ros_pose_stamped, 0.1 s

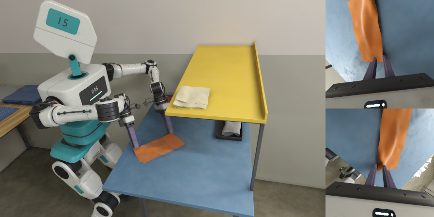R 324 1 32, 34 -28 -90, 70 -57 44, 22. L 461 170 32, 35 -27 -90, -70 57 -44, 22. Base. Camera 887 -815 841, -36 77 -52, 92 37 -9
right_pose: {position: {x: 0.3242, y: 0.0013, z: 0.0320}, orientation: {x: 0.880, y: 0.418, z: 0.097, w: 0.204}}
right_gripper: {position: 0.0219}
left_pose: {position: {x: 0.4605, y: 0.1701, z: 0.0321}, orientation: {x: -0.418, y: 0.880, z: -0.203, w: 0.100}}
left_gripper: {position: 0.0224}
base: {forward: 0.0000, left: 0.0000, turn_left: 0.000}

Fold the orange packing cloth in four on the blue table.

right_pose: {position: {x: 0.3236, y: 0.0018, z: 0.0483}, orientation: {x: 0.884, y: 0.425, z: 0.086, w: 0.176}}
right_gripper: {position: 0.0439}
left_pose: {position: {x: 0.4601, y: 0.1706, z: 0.0485}, orientation: {x: -0.422, y: 0.886, z: -0.173, w: 0.085}}
left_gripper: {position: 0.0444}
base: {forward: 0.0001, left: -0.0001, turn_left: 0.000}
